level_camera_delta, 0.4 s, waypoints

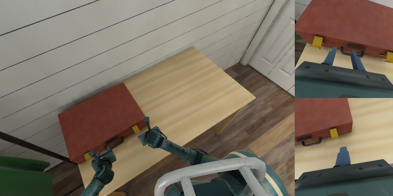R -79 825 294, -25 86 44, 87 0 50, 0. L -324 851 209, -36 68 64, 87 0 50, 46. Base. Camera 1006, -8 84 54, 100 9 0

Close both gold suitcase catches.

R484511506500500500502 L458491469488499493456
